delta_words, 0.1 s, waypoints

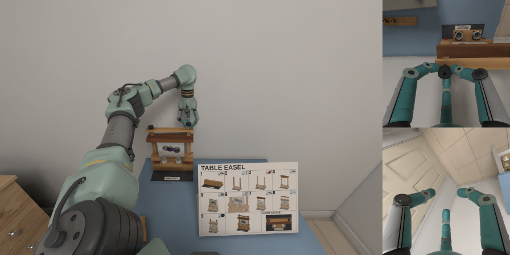R 607 297 -93, 47 87 11, -41 10 91, 51, tips 0 -33 146, 29 16 147, -29 17 146. L -17 359 641, 0 100 3, -88 2 -47, 23, tips 0 18 146, 20 -12 146, -15 -8 146. Base. Head 48 31. Camera 694, 0 51 86, 100 0 0

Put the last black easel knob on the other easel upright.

R right 0 tipleft 1 close 1t500500500i500500499m500501500 L left 1 down 1 tipaway 0 close 14t499493497i491505496m509507495 B500500500 E499500
